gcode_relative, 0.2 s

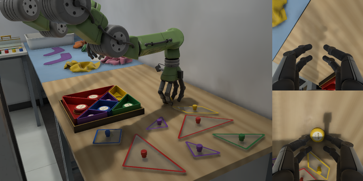R 556 -56 21, 0 0 -100, 97 26 0, 36, tips 18 -26 146, 18 26 146, -18 24 146, -18 -24 146. L 411 454 135, 0 0 -100, 63 -78 0, 30, tips 18 23 146, 18 -23 146, -18 -23 147, -18 23 147. Base. Camera 2 -852 444, 41 84 -36, 89 -45 -5

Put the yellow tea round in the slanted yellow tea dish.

T1 M100 (thumb) 0.0 -0.2 -0.2
T1 M100 (index) 0.0 -1.0 0.5
T1 M100 (ring) 0.0 1.9 -0.5
T2 G91 G1 X0.0 Y0.0 Z0.0 A0.0 B0.0 C0.0 S30.4
